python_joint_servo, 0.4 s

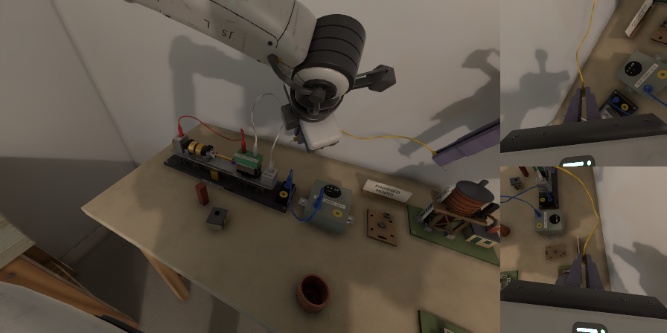R joints 115 43 -110 66 -51 79 -49, 587 -237 153, 12 44 -89, 94 -34 -4, 10. L joints 135 12 -122 104 -93 63 34, 555 51 161, 65 8 -76, -61 -54 -58, 10. Torso joints 282. Base. Camera 149 29 409, 70 26 -66, 35 -94 0
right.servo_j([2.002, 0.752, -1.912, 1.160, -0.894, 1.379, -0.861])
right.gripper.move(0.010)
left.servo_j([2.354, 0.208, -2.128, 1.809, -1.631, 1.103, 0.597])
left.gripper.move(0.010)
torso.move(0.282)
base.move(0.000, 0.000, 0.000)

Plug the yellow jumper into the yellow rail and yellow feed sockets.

right.servo_j([1.968, 0.930, -1.893, 1.397, -0.781, 1.151, -0.791])
right.gripper.move(0.000)
left.servo_j([2.430, 0.211, -2.128, 1.959, -1.744, 1.104, 1.048])
left.gripper.move(0.000)
torso.move(0.281)
